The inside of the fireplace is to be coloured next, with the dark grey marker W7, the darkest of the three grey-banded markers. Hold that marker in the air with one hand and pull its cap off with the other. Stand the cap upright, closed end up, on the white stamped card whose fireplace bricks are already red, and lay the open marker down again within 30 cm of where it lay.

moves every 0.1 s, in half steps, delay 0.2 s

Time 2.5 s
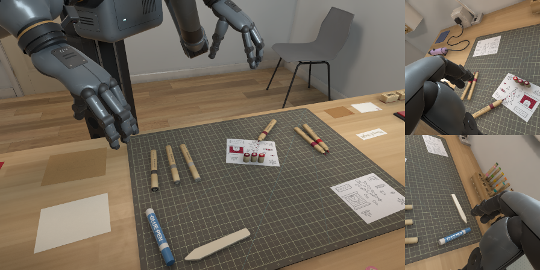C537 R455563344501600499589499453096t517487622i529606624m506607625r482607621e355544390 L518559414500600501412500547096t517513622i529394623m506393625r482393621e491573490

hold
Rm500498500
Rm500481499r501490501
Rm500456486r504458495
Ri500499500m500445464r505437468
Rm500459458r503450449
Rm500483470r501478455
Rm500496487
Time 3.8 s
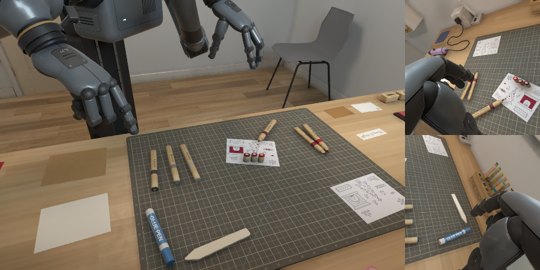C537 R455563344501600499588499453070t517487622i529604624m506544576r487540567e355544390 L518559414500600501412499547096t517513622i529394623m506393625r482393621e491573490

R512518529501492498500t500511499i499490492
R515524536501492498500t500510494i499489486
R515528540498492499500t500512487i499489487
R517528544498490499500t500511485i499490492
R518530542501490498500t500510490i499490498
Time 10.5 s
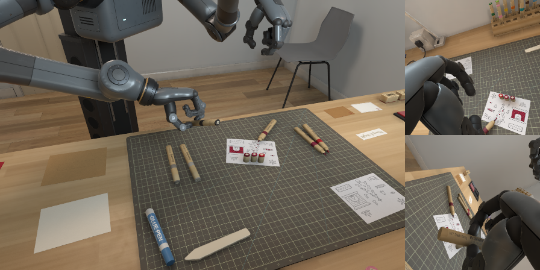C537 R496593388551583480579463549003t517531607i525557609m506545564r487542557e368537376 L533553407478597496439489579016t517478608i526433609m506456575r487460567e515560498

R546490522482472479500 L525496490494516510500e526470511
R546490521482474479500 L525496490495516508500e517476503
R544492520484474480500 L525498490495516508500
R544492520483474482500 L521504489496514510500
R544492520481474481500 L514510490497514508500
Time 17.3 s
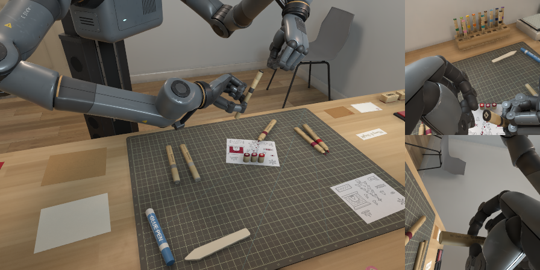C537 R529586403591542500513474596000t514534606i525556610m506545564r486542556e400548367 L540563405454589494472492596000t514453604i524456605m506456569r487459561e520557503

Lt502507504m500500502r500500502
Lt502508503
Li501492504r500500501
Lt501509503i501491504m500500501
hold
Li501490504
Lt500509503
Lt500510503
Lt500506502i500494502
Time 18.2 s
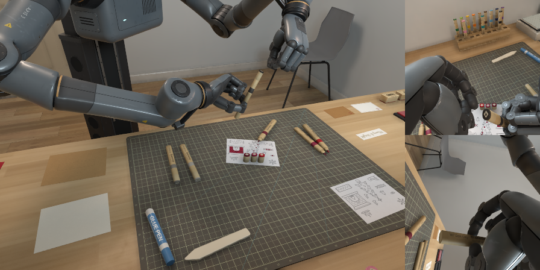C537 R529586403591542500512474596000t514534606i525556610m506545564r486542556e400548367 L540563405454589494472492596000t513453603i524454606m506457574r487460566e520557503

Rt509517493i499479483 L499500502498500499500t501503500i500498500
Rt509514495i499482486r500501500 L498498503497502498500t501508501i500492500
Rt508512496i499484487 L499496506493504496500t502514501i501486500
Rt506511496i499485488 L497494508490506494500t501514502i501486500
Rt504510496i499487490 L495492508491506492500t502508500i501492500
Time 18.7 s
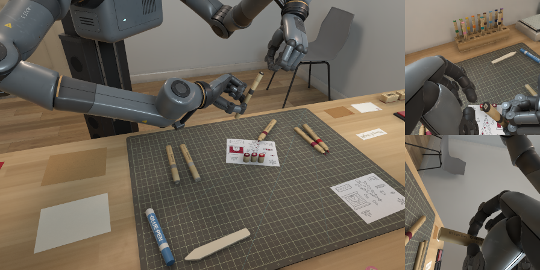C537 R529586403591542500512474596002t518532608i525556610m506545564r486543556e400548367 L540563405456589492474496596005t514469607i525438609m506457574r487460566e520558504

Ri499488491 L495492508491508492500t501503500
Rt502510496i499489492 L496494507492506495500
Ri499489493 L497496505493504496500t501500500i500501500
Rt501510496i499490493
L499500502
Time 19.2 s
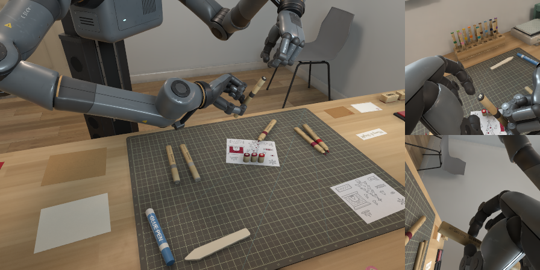C537 R529586403591542500512474596003t519530609i525556609m506545564r486543556e400548367 L539561407460591487479505598016t516477607i526430609m506457574r487460566e519561507

Lt501499501i500501500
Ri499490494
Lt500499500
Rt501509497 L500502496504500500500
Ri499491494 L500504486513500501500
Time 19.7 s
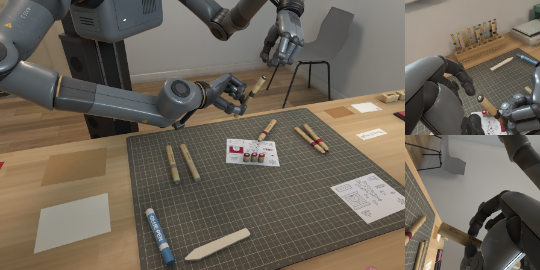C537 R529586403591542500512474596003t519531609i525556609m506545564r486543556e400548367 L539561407461591487479506598015t517476608i526432609m506457574r487460566e519561508

L497508475523500500500
L495514466531500500500
L491522469532500501500e513442456
L488528478529500502500e515446472
L489530491519498500500e513466491
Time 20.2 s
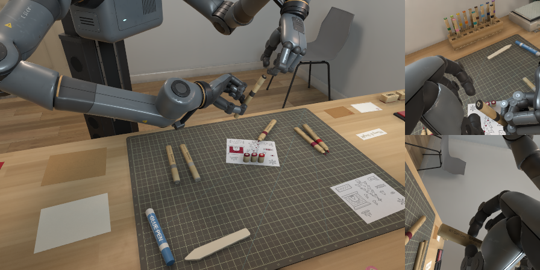C537 R529586403591542500513474596003t518531609i525556609m506545564r486543556e400548367 L538564402460591504480487597014t517475607i526432609m506457574r487460566e521554500

L489528498e507492507
L492520502
L496508502500500500500
hold
hold
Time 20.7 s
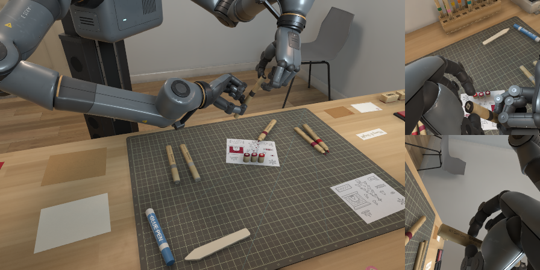C537 R529586403591542500512474596003t518531609i525556609m506545564r486543556e400548367 L536571400459590515479475595014t517475607i526432609m506457574r487460566e523547498

L499500502i500501500
L500504504494498501500t500496500i499505500
L497506508490496501500
L499504506t500496500i499505500
Li499505500
Lt500498500i499505500
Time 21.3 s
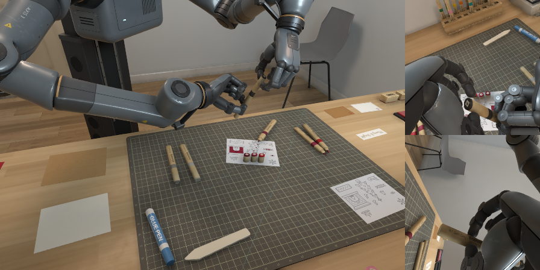C537 R529586403591542500512474596003t518531609i525556609m506545564r486543556e400548367 L535572401459590511478478595010t517473608i526436609m506457574r487460566e523549500

Lt500498500i499505500
Lt500497500i499505500
Lt501496498i500505497
Lt503485492i499514489m500500498r500500498
Lt504475485i498522482m500500497r500500497
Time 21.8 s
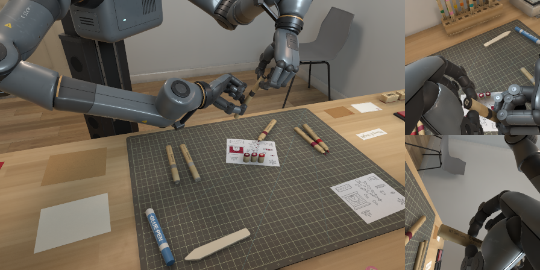C537 R529586403591542500512474596003t518531609i525556609m506545564r486543556e400548367 L535572401459590510478479595004t517470608i525442610m506457574r487460566e523550501

Lt505473483i498524480m500500497
Lt506471483i498526479m500500497r500500497
Lm500500497r500500497
Lm500500497r500500497
Lt508472482i498527478m500500497r500500497
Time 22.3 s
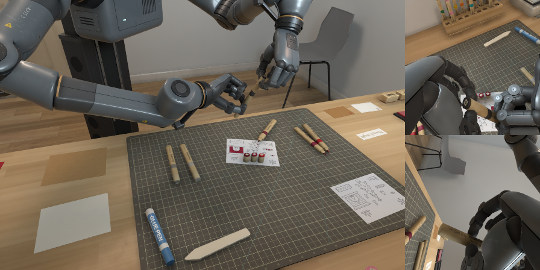C537 R529586403591542500513474596003t518531608i525556609m506545564r486543556e399548367 L535572401459590510478479595001t515468607i525443609m506457570r487460563e523550501

hold
Rt502511496i499489493r500499501 Li498527477m500500497r500499497
Rt503518491i499482487m500500501
Rt504524486i498477481
Rt504524487 Lm500499498r500499499
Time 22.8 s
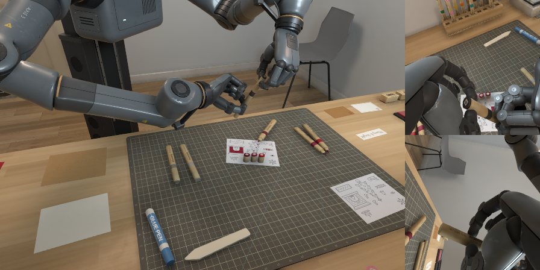C537 R529586403591542500513474596002t518532608i525557610m506545564r486543556e399548367 L535572401459590510477479595001t515467608i525442610m506456567r487459559e523550500

Rt504524487m500500499
Rr500500499
hold
L500498500
L503492499500500500500
L508482498
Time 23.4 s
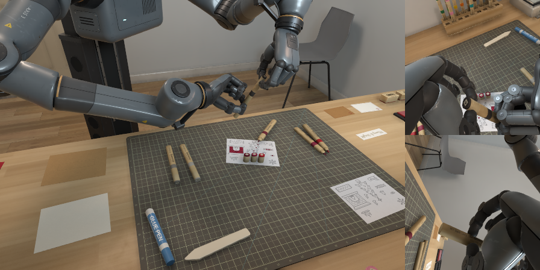C537 R529586403591542500513473596001t518533607i525557610m506545563r486542557e400548367 L535572401459590510478479595001t514467608i525443610m506455564r487458557e523550501

L511474497
L514466497
L517462496t510472480i498527476r500499500
L514468497
L509480496t512475483i499523480m500499499r500499499
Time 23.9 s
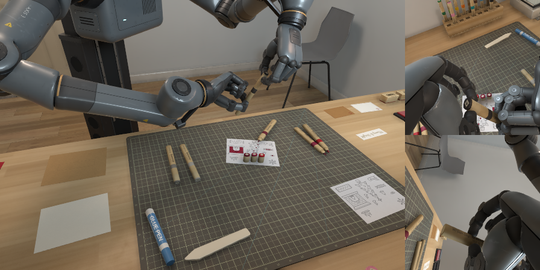C537 R529585403591542500513473596001t515533607i525556610m506545563r486542556e400548367 L537568401458590510477479595001t513467608i525443610m506455564r487458557e524548499

Rt508522489i498476480r500501500 L507484497t512479487i499520484m500499498r500499498
L504490500t511483490i499516488m500499498
Lt511487492i499513490
hold
Lm500501501r500500501
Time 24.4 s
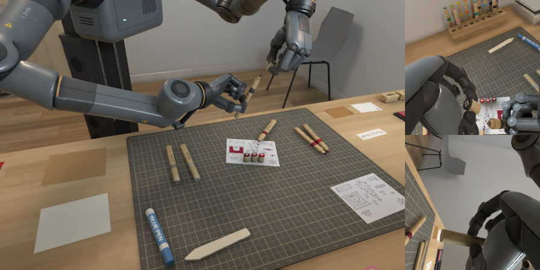C537 R529586403591542500513474596000t513534606i525556610m506545563r486543556e399548367 L540562400459590510478479595002t513468608i525444610m506454562r486456555e525543497

R498500499t509520490i498478481 L498502499t504487494i499512492
R490500496502504504500t509516493i499481485 L496504500t503490495i499510493
R481500493506510509500t508513495i499483487 L491508499499500497500t503491496i499509494m500500501
R470500488513518513500t508511496i499485489 L488512500499502494500t503493497i500507496
R460500484515524517500t506510497i499486490 L484516499497502493500t502494498r500501500
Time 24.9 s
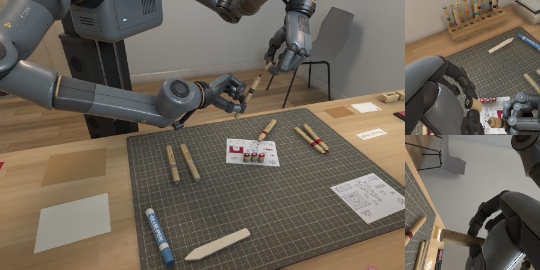C537 R528586403590543499514473595000t514534607i525556610m506545563r486543556e399548367 L540562400459590510478479595003t518469608i525443609m506455562r486456556e525544497

R457500482517526518500t505510497i499487490 L479520499496502491500i500506497
R457500482517526518500t504510497i499488491 L478526498496504491500t501495498
R457500482516526520500t503510496 L478530498496504491500i499505497
R458500481516526520500t503510496i499489492 L476532497497504489500r500500501
R458500481519526519500 L478532498496504488500m500500501
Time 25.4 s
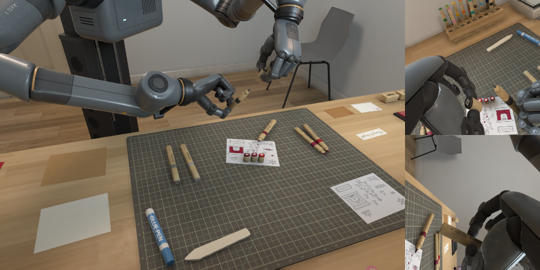C537 R517587398581558488538464585002t518531609i525556610m506545563r486543556e386544369 L535568399465593509478483596004t518469608i525443609m506455563r486457556e523548500

R458500481517526518500t503510496 L478532498496504488500i500504498
R458502481517526518500i499490493 L479534499496502488500m500500501r500500501
R458502481516526520500 L481536500497502489500t501496499m500500501
R458504481516526520500t502509496 L484536499496504491500
R460506482517526518500 L487536499495504490500r500501501
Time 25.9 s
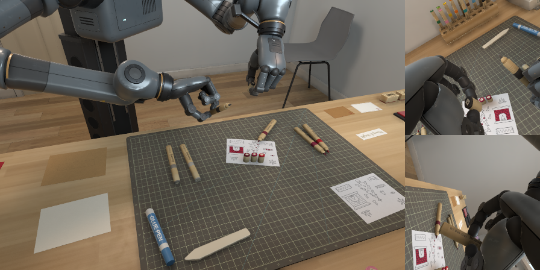C537 R505588392565574481564460566003t518531609i525556609m506545563r486543556e375539373 L529577399476597507480488597004t518469608i525443609m506455564r486457557e521555503

R459506479517526518500 L488538500496504488500m500500501
R459506479516526520500 L488538500497504489500
R461510480518526521500 L490540501497504489500
R461512480518526521500 L490538501496504488500
R461514480516526520500 L493540500496502488500
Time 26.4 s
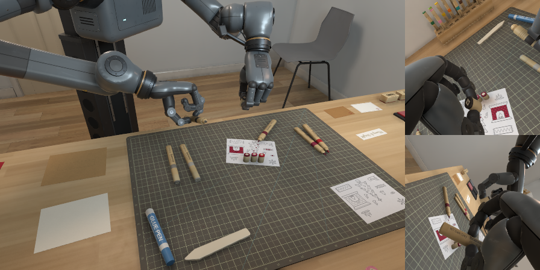C537 R493590387546587481584465542003t518531608i525556609m506545563r486543556e366532376 L526587398486599504483493598004t518470608i525443609m506455565r487458558e519560506

R461516480516526520500 L493540500496502488500
R461516480517526518500 L494540501496504491500
R462518481516526520500 L497538501498504492500
R465524480516526520500 L500536500499502494500
R463528479516526520500 L500534500498500496500
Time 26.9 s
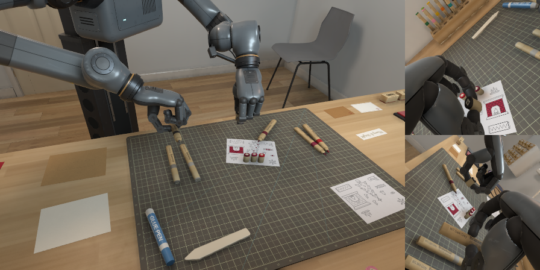C537 R480595381523597489597478512003t518531608i525556609m506545563r486543556e362522378 L524599398498600501486499599004t518470608i525443609m506455565r487458558e516566510

R456538477516524520500 L500528500
R451546476514520516500 L499522502
R456546480508512510500 L500516500
R467538484 L500512500
R482522491 L500506500
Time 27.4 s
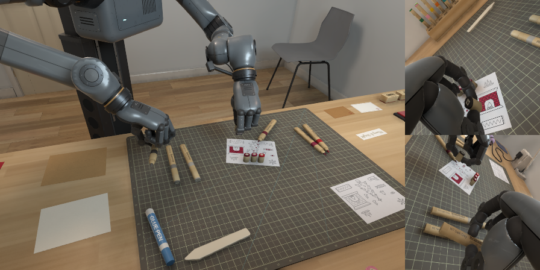C537 R470603376506600500599494490003t518531608i525556609m506545563r486543556e361520379 L524606398500600500486500599004t518470608i525443609m506455565r487458558e514568511

hold
hold
hold
hold
L498516499t500496498
L498532499
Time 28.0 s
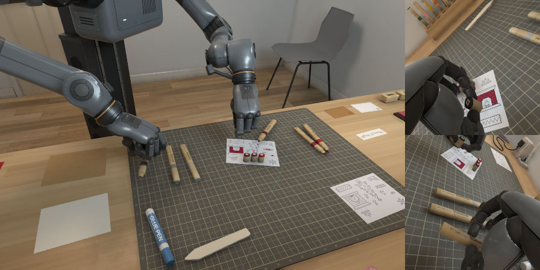C537 R465609374505600501599495488003t518531608i525556609m506545563r486543556e359521380 L524608398500600500486500599004t518470608i525443609m506455565r487458558e514569511

L498538499503500499500
L498534499
L500526500
L499518502
L500510500
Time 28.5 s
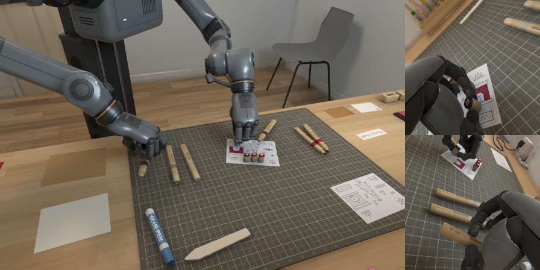C537 R465609374505600501599495488003t518531608i525556609m506545563r486543556e359521380 L524615398500600501486499599004t517470607i525443609m506455565r487458558e512570510

L500502500
hold
hold
L500502500
L500504500
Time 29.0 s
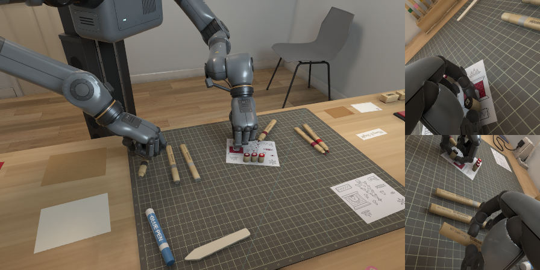C537 R465609374505600501599495488003t518531608i525556609m506545563r486543556e359521380 L524618398500600501486499599004t517470607i525443609m506455565r487458558e511571510

Ri499491494
hold
hold
hold
Lt500498499i500502499
Lt500499500i500501500
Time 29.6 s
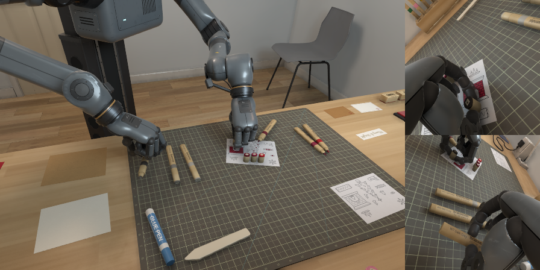C537 R465609374505600500599495488003t518531608i525556609m506545563r486543556e359521380 L524618398500600501486499599004t517470607i525443609m506455565r487458558e511571510

Lt500501500i500499500
Lt500502500i500498500
Lt500503500i500497500
Lt500503500i500497500
Lt501505500i501492500m500501503r500501503
Lt501503500m500500505r500501505
Lt501500500m500500506r500501506
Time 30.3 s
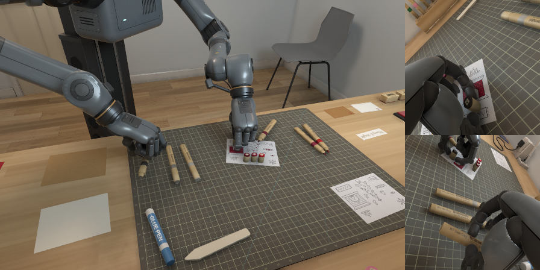C537 R465609374505600501599495488003t518531608i525556609m506545563r486543556e359521380 L524618398500600501486499599010t517474607i525439609m506455566r487458558e511571510

Lm500500505r500501505
R500508500 L500490500m500501504
R500522500501500498500 L500476500
R500532500 L500452500m500500502
R500532500t501510496 L500426500r500500501e523478500
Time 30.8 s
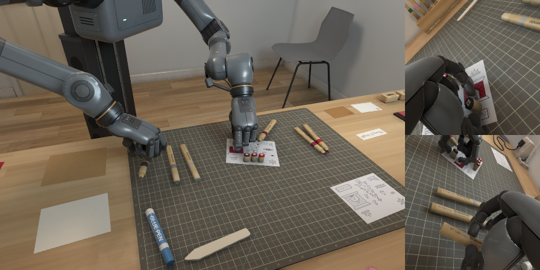C537 R465610374505600501599495488003t518531608i525556609m506545563r486543556e359521380 L524617398500600501486499599013t518475607i526433609m506456574r487460566e511571510

R499526502 L500418500
R499520502 L500426500
R501512503 L500448500
R500506500 L500476500
hold
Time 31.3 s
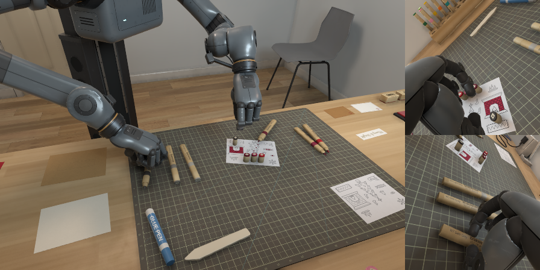C537 R465617374506600501599495488003t516531608i525556609m506545563r486543556e359529381 L524598398501600501486500599013t518474607i526433609m506456575r487460567e516566510

hold
Rt502507497i499493496
Rt501502499i500498499
Rt500499500i500501500
Rt500499500
Rt500498500i500502500
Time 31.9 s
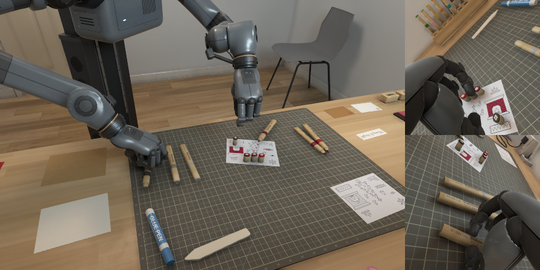C537 R465617374506600501599494488003t516530608i525556609m506545563r486543556e359529381 L524597398500600501486499599013t518474607i526433609m506456575r487460567e517565510

Rt500498500i500503500
Rt501494500i501508500m500500502r500499502
Rt501493500i501510500m500499506r500499505
Rt501493500i501507500m500498507r500499505
Rm500499507r500499505
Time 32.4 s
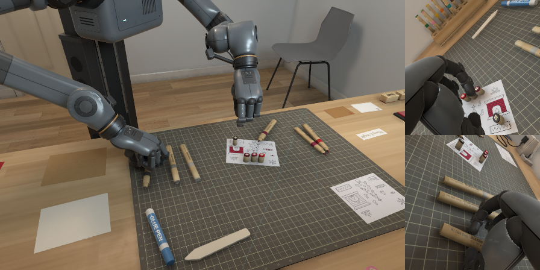C537 R465618374506600501599495488011t517526608i525563609m506545565r486543557e359529381 L524597398500600501486499599013t518474607i526433609m506456575r487460567e517565510

R500496500m500500505r500499505
R500484500i500499500m500501504r500499504
R500464500t500503500r500499503
R498438499t500505500
R500420500
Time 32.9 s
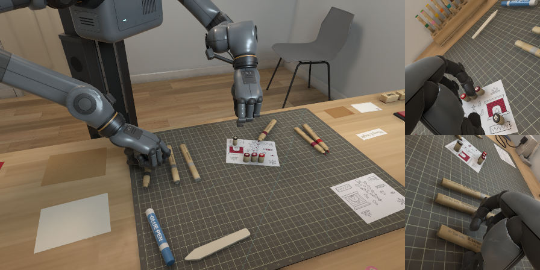C537 R465615373506600501599495488018t517520608i526567609m506544574r487541565e359528381 L524597398500600501486499599013t518474607i526433609m506456575r487460567e517565510

R502422504e488448511
R502436504e481484519
R500462500e482498514
hold
hold
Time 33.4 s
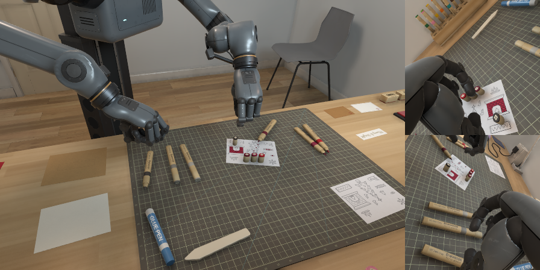C537 R465597374506600501599494488014t517525608i526567609m506544575r487540566e356515383 L524597398500600501486499599013t518474607i526433609m506456575r487460567e517565510

hold
hold
hold
hold
hold
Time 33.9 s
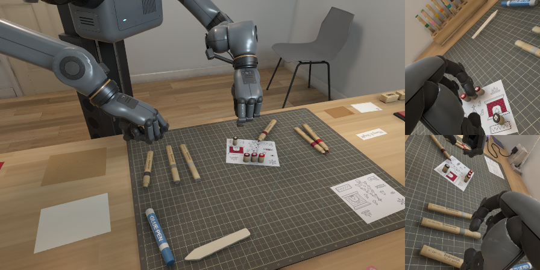C537 R465596374506600501599495488014t517525608i526567609m506544575r487540566e356515384 L524597398500600501486499599013t518474607i526433609m506456575r487460567e517565510

hold
hold
hold
hold
hold
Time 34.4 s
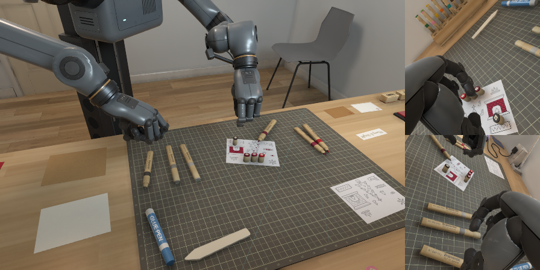C537 R465596374506600501599495488014t517525608i526567609m506544575r487540566e356515384 L524597398500600501486499599013t518474607i526433609m506456575r487460567e517565510

done
